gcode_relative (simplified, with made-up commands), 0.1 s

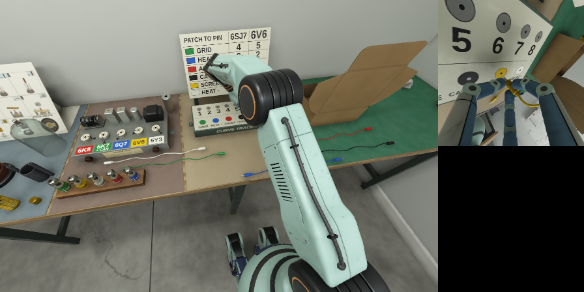R 576 -57 93, -17 -66 -73, -17 -71 68, 13, tips 0 -19 147, 12 4 144, -12 4 145. Base. Head -10 56. Camera 46 198 621, 55 -10 -83, -17 -98 0

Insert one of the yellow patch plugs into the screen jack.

G91 G1 X0.0 Y0.2 Z-2.1 A0.0 B0.0 C0.0 S0.0
